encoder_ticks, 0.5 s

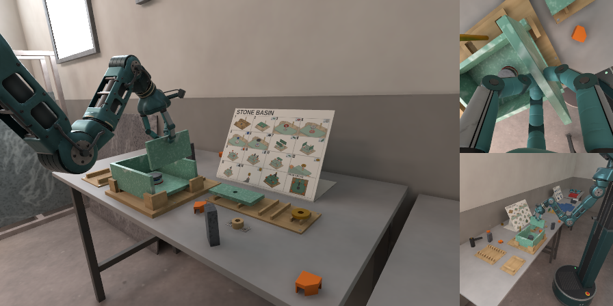R joints 16 22 116 3 -88 166, 534 -141 217, 16 -16 -97, -98 5 -17, 4, tips 0 -5 147, 16 9 152, -6 3 148. Torso joints 726. Base. Camera -259 -482 383, 95 17 -26, 15 -99 -7
2232,2302,3369,2087,1044,3935,4,0,-5,147,16,9,152,-6,3,148,726,0,0,2048

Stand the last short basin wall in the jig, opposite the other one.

2224,2295,3352,2070,1060,3938,45,0,22,124,-30,-18,104,30,-18,107,726,0,0,2048
